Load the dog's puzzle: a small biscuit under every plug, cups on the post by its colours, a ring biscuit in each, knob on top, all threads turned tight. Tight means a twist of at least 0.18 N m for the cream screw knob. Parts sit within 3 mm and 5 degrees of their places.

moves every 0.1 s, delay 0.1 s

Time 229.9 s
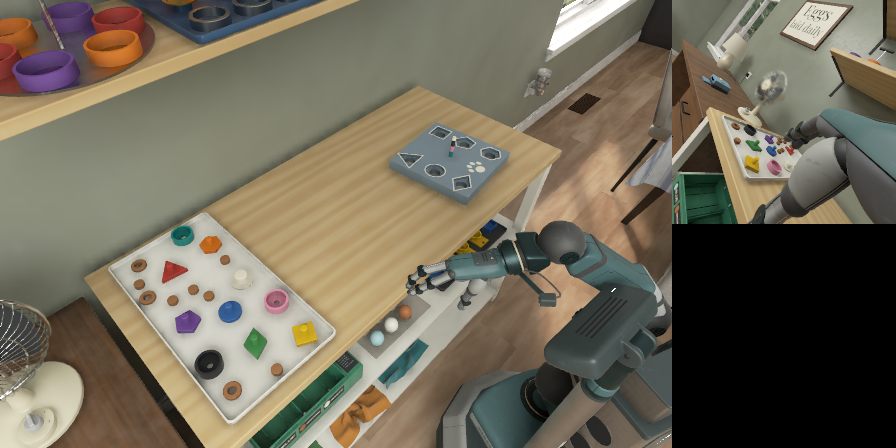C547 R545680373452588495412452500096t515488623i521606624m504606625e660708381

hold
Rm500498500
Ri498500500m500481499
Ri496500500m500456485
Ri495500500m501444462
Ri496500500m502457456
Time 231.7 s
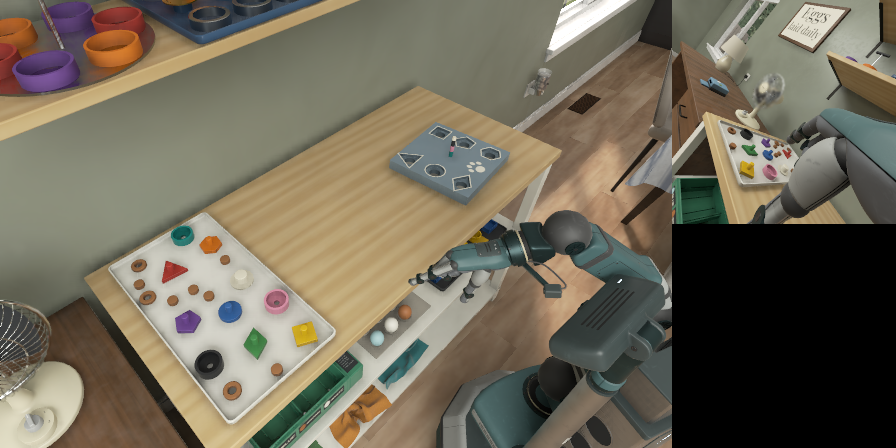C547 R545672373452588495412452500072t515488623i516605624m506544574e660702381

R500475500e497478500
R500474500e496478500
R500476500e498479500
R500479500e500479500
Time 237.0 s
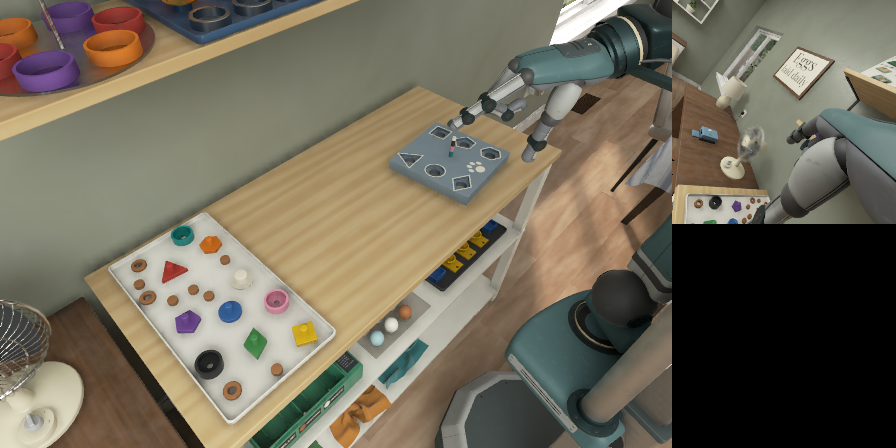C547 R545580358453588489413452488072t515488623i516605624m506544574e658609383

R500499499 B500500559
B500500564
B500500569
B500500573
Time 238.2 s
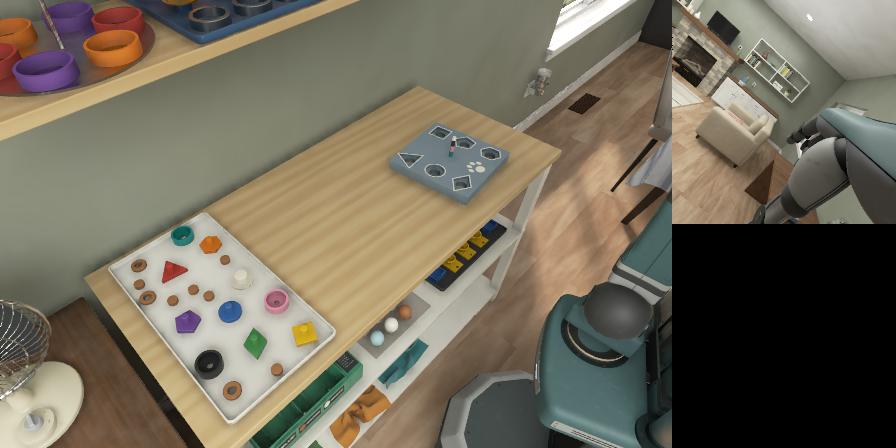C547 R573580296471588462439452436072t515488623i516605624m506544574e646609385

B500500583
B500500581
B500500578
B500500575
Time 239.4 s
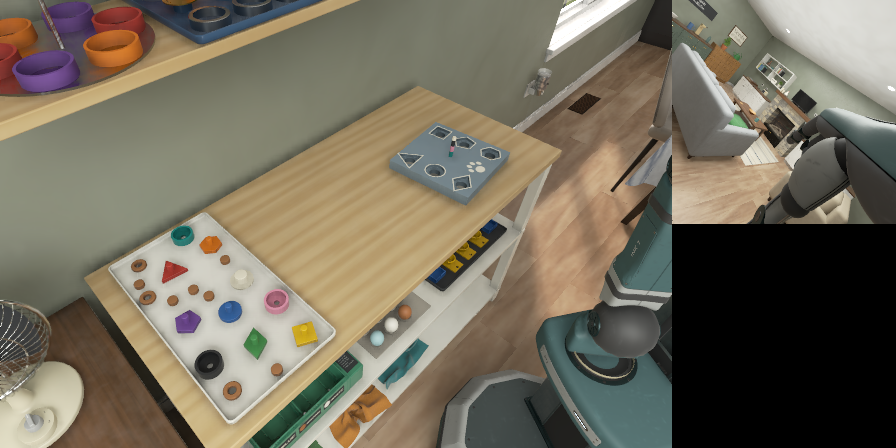C547 R627580265497588452487452413072t515488623i516605624m506544574e636608380

B500500526
B500500518
B500500512
R499499501 B500500504
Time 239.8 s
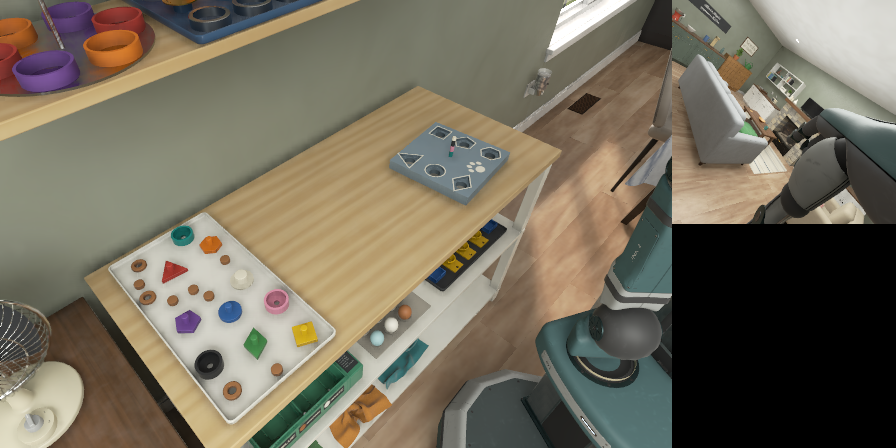C547 R634580264501588452493452412072t515488623i516605624m506544574e635608379

B504500493
R499500500 B512500479
B520499464
B528499450
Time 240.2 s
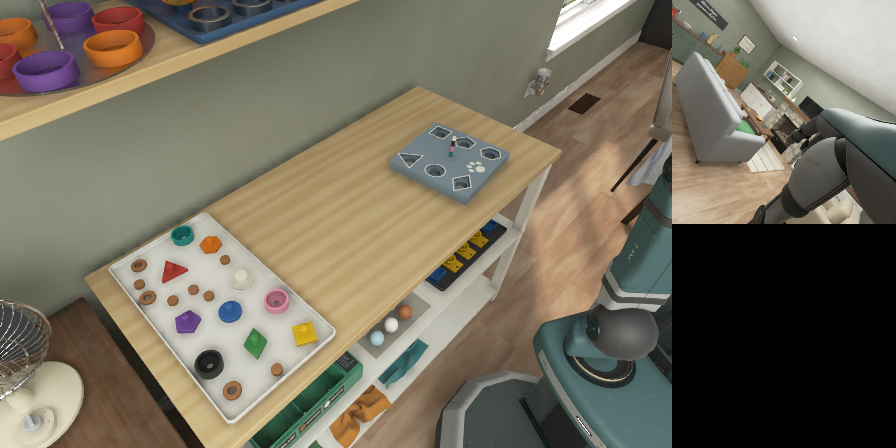C547 R628580264499588452490452413072t515488623i516605624m506544574e633609379

R499500500500500500500 B533498441
B538498434
R498500501 B541497429
B542497427
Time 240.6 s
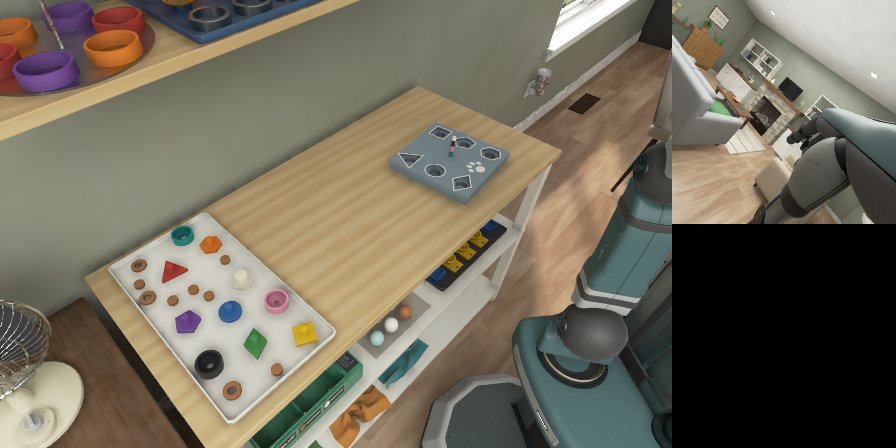C547 R595580266490588453474452416072t515488623i516605624m506544574e622608378

B540497429
B537498435
R501499500 B533498443
B528498452
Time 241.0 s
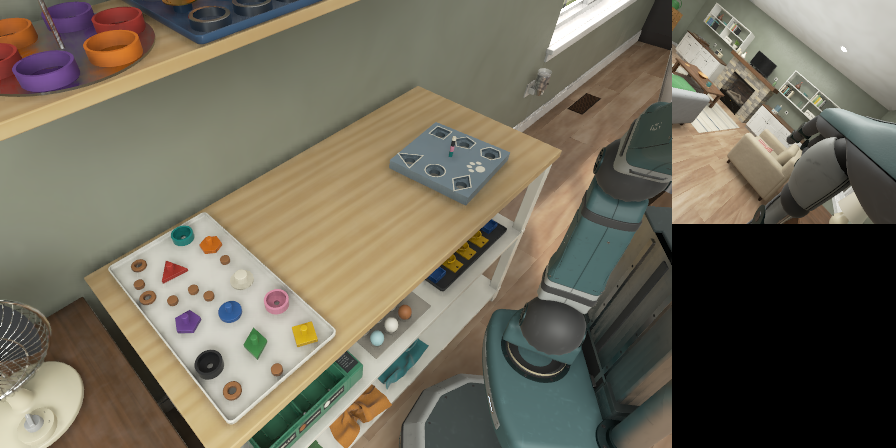C547 R558580276481588456457452423072t515488623i516605624m506544574e608609380

B520499464
R502500500 B512499480
hold
hold
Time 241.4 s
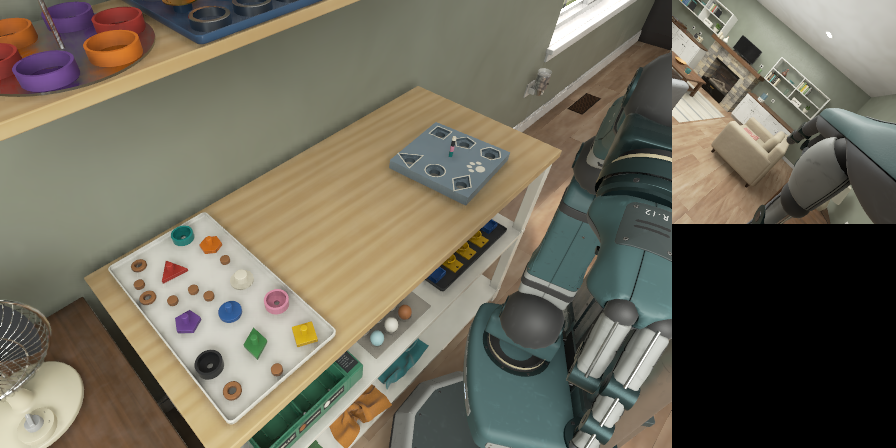C547 R543580283477588458450452428072t515488623i516605624m506544574e601608383

R501500500
hold
hold
R491507501501502500500t500508501i500487501 B500500500
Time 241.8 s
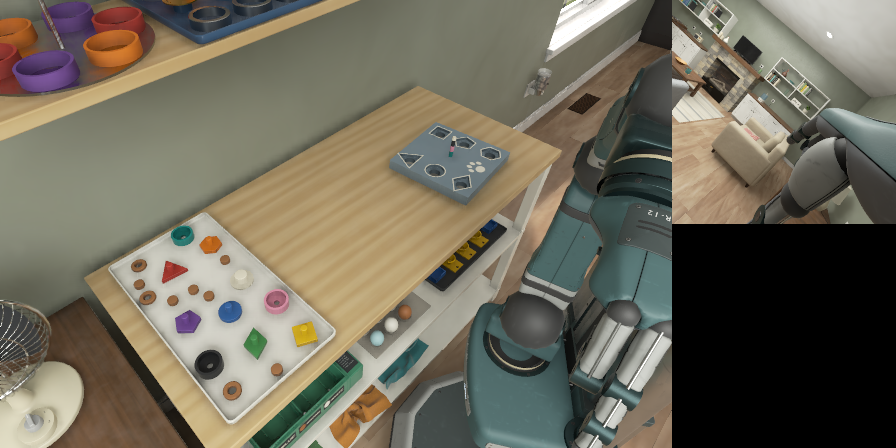C547 R543580283477588458450452427072t515488623i516605624m506544574e601609383

R480515501503504501500t500512501i500483501
R469523502505505501500t500514501i500485501
R460530503507507501500t500513500i500487500
R455536505508507501500t500513500i500494500
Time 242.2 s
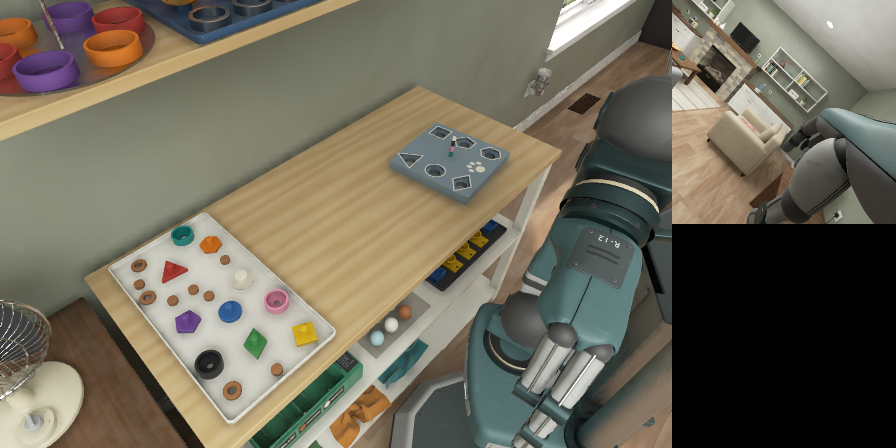C547 R533587284474590464446456428051t515501624i516589625m506544574e601608382

R453538508508507501500t500513500i500495500
R454539511507507501500t500505500i500495500
R456540513507507501500t500504500
R457542515508506500500t500498500i499500500
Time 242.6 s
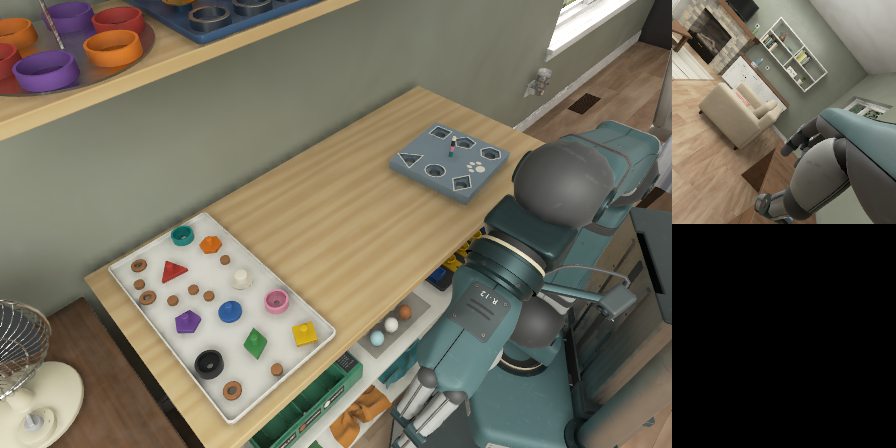C547 R514604287470593478439463430035t515512624i516581625m506544574e600608377

R459543518508506500500t500510499i500490499m500500499
R461544520508506500500t500503500i500499500m500499500
R464544523507506499500t500513498i501486498m500500499
R467545526507506499500t500498500i500504500m500500501
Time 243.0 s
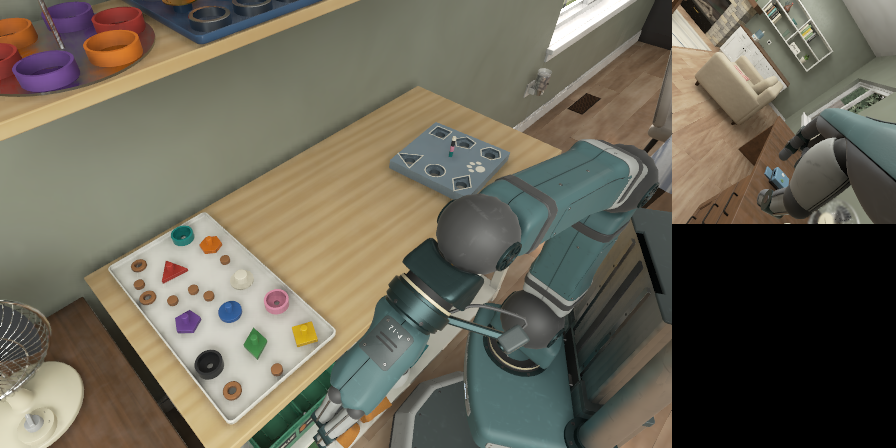C547 R497623295469595491433472431027t515517624i515575625m506543574e598607373

R470546529507505499500
R473546531507505499500t500494501
R474546533507505498500
R475545535506506498500
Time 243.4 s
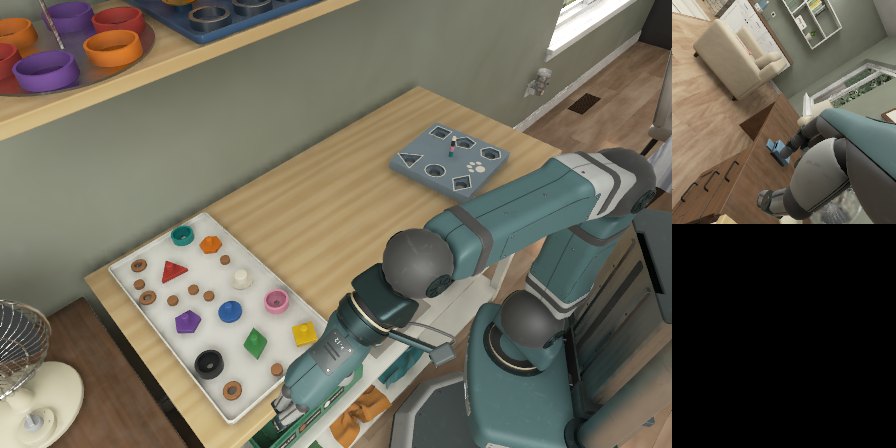C547 R485643307471596502428480434030t515516624i515578625m506544575e596607371

R478544536506506498500
R481543538506506498500
R483543540505506498500
R485542543505506497500
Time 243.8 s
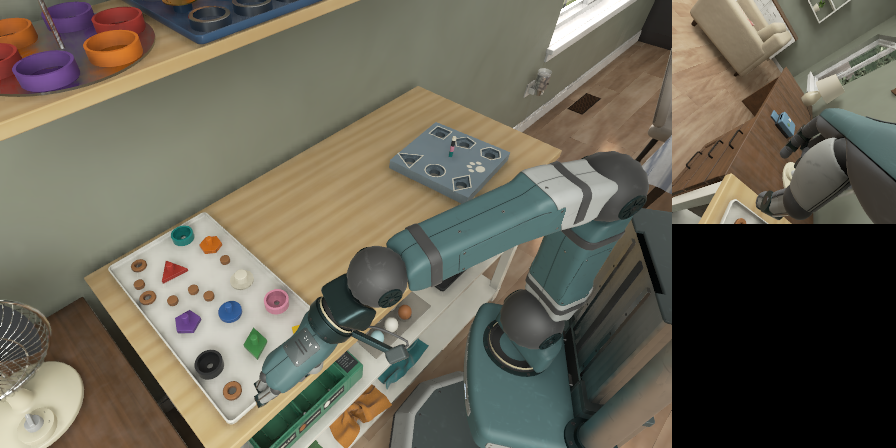C547 R476662322475596513422488439031t515515624i515579625m506544575e592607369

R487542544505506497500
R487543543504506497500
R488544542504506497500
R487546540503506498500
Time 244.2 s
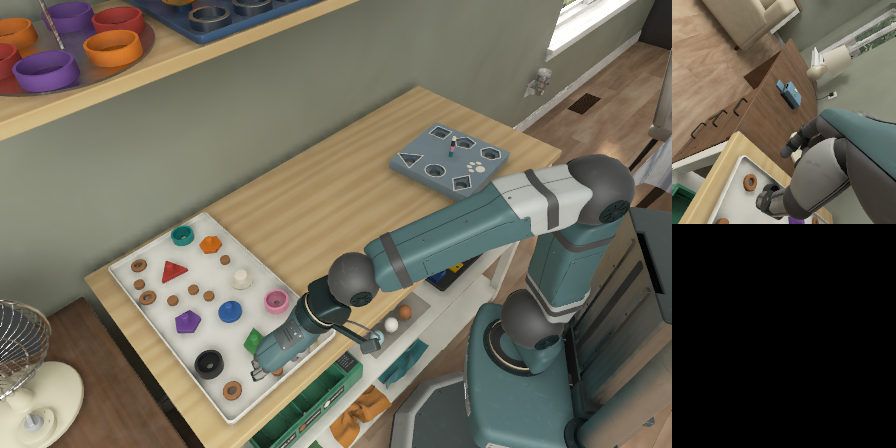C547 R471681340481596521416495446031t515515624i515579625m506544575e587607367

R487548536503506498500
R487548530502505498500
R488545525502504499500
R491536518501503500500
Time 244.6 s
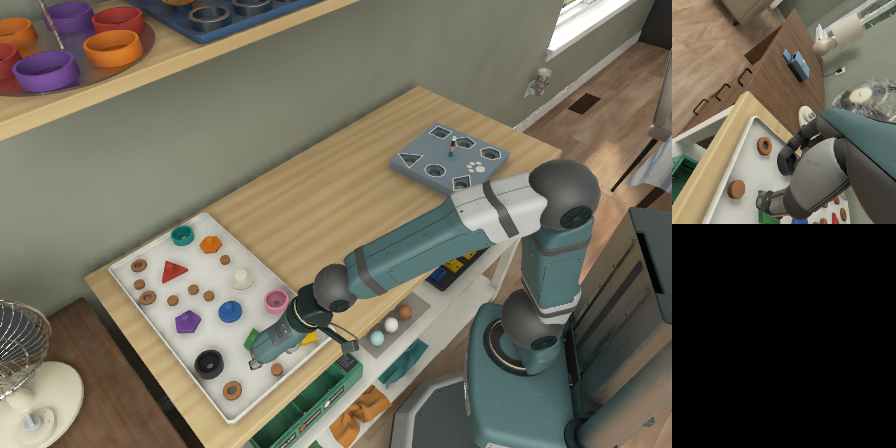C547 R466701354486596526412500453031t515515624i515579625m506544575e576608366

R494525510
R497513505
hold
hold
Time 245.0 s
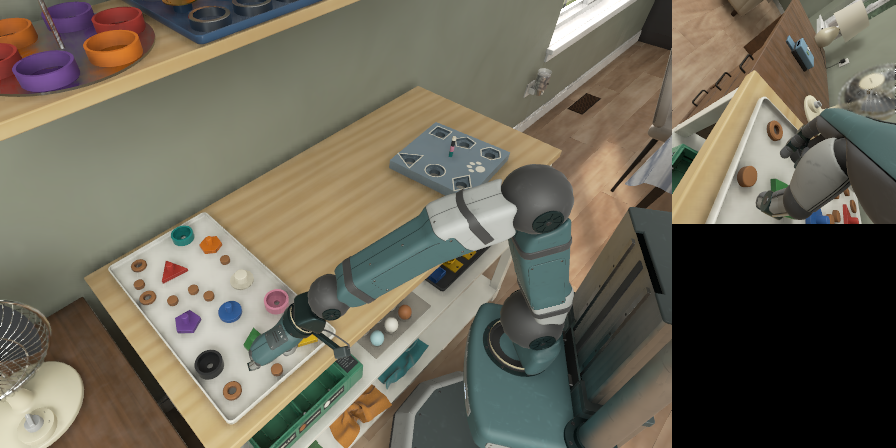C547 R463711357487595527411500455031t515515624i515579625m506544575e568610366

hold
R501503500499502500500t500506500i500496500
R501506501497504499500
R501509501497504498500i500496500
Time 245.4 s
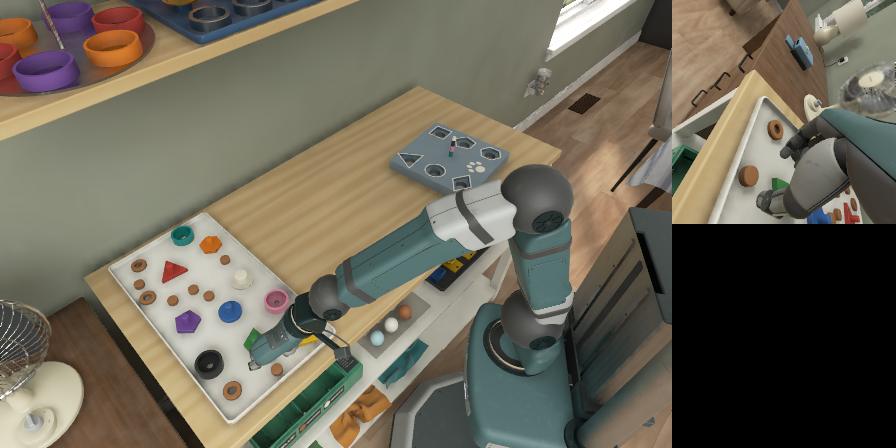C547 R464711357487596526410500457028t515518624i515577625m506544575e568610366

R501512500497504498500t500504500i500496500
R501517500498503499500t500503500i500496500
R500521500498502500500
R500518500499501500500t500503499i500498500m500500499
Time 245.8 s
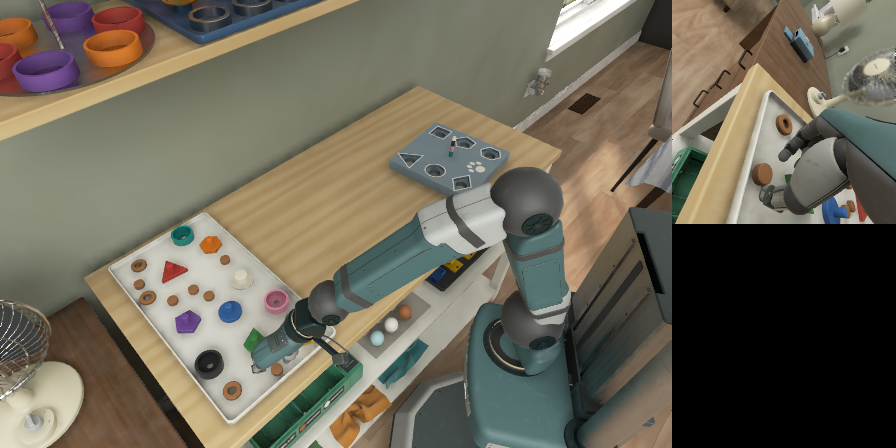C547 R464718357491597522408500461021t515522624i515572625m506544575e564611366

R500512500t501516496i502485497m500500497
R500506500t500506499i500494499m500500499
Rt502518495i502483495m500500498
Rt502518495i502482495m500500497
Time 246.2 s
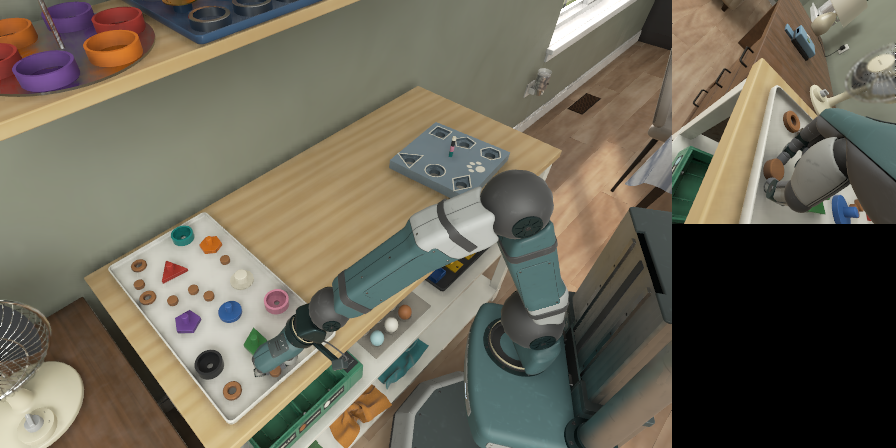C547 R464721357490597522407499462009t515530623i516566624m506544573e561612366

Rt501510498i501490498
R501503500t501502500i500498500m500500497
R502500500t501499500i500500501m500500497
R502497500t501500500m500500497
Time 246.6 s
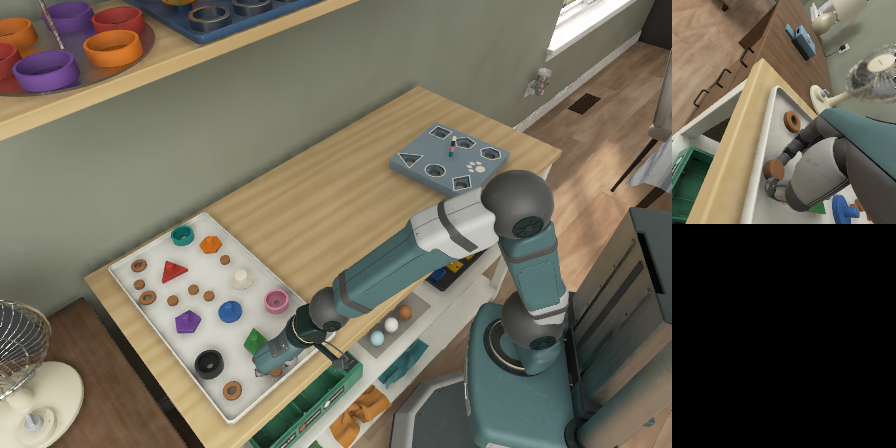C547 R464721357491597522407500462008t515531623i516565624m506544569e561612366

R502497500t501503500i500497500m500500497
R501498500m500500497
R500499500t500504500i500496499
Rt500505499i500495499m500501498
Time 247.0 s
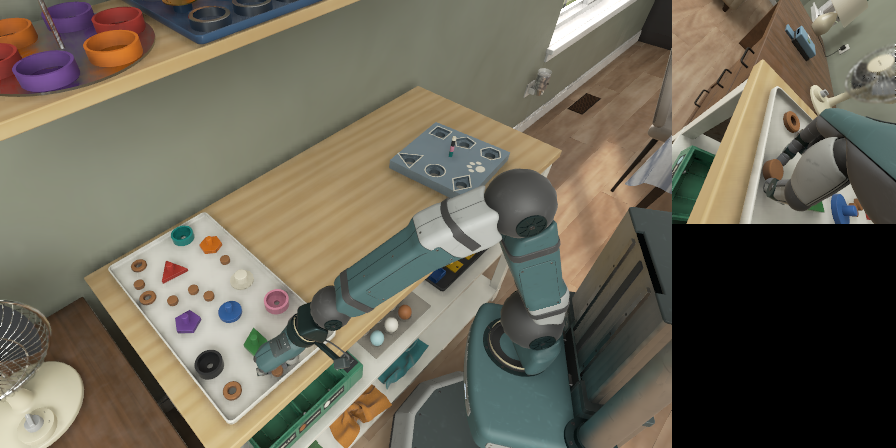C547 R465720357491597522407500462009t515530624i515565625m506544565e563612366

Ri501495499
hold
Ri501495499
hold
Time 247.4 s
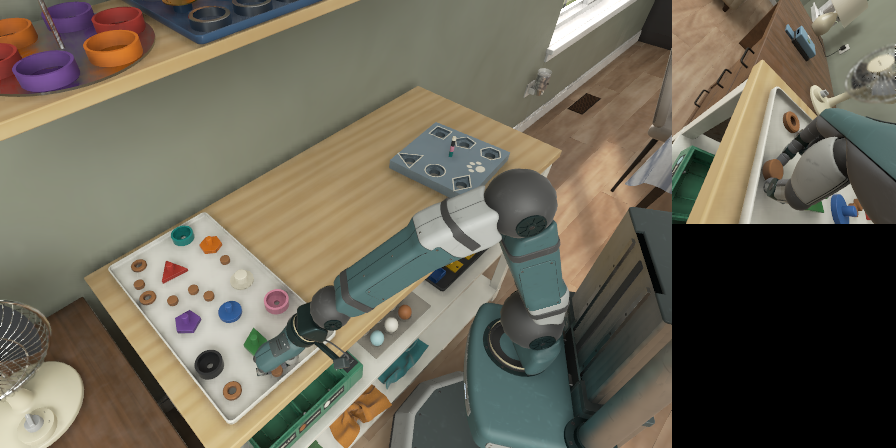C547 R465720357491597522408500462009t515531624i516565625m506545564e563612366

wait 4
R500498501
R501489504500501500500
R503479510500502500500
R507473525500505500500
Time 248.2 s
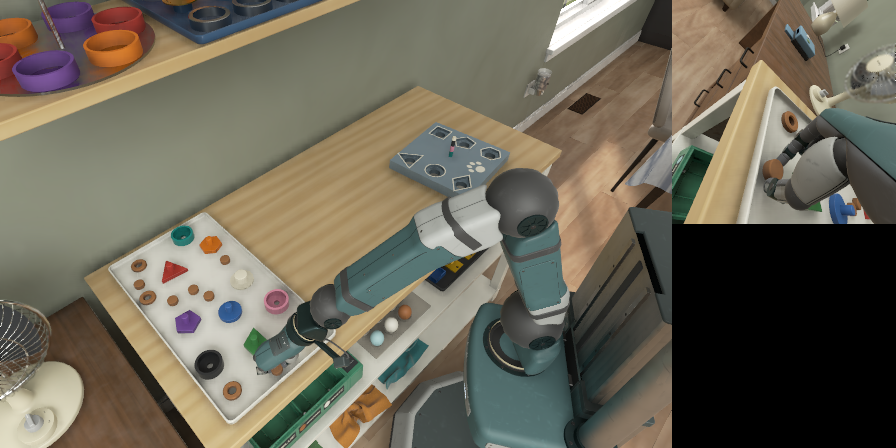C547 R465718358491597522407500462009t515531624i515565625m506545564e564611366

R511475539500509500500
R513481548500511500500
R514488553500512500500
R514493556500513500500
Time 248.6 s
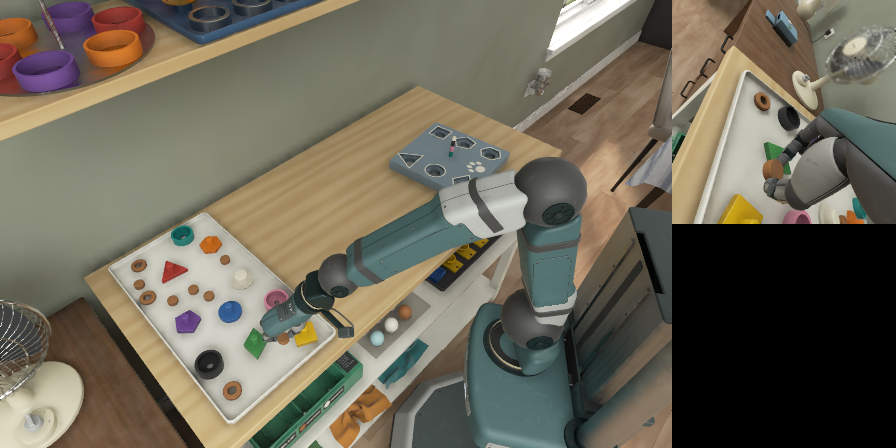C547 R469708372493597523404499473009t515531624i515565625m506545564e574609369

R515496557500513499500
R515499558501513499500
R515500557501513500500
R516500557500514500500
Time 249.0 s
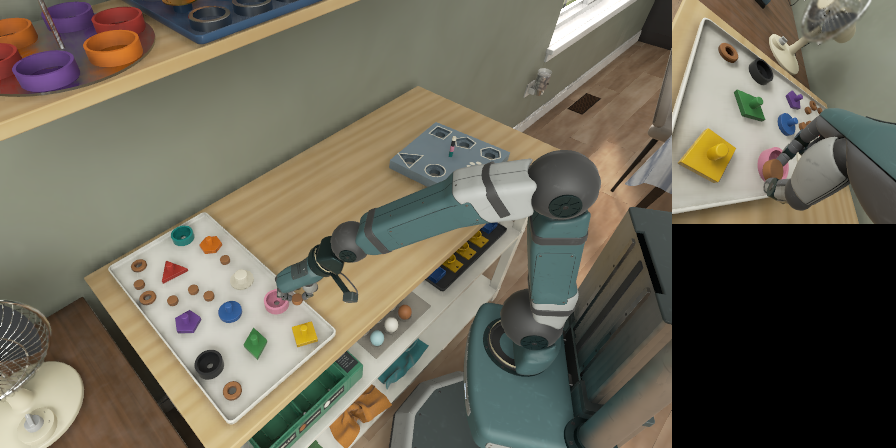C547 R475706395498597523400500492009t515531624i515565625m506545564e578608372

R517500558500514500500
R518500558501513500500
R520500557501513500500
R523500556501513500500
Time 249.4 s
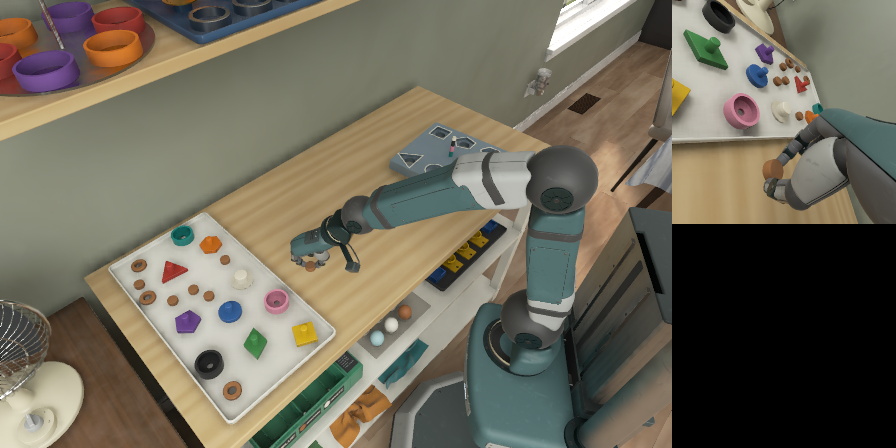C547 R482706418503597523401500513009t515531624i515565625m506545564e578608374

R524500555501513500500
R526500554500513500500
R529500554500513499500
R532500552501513500500
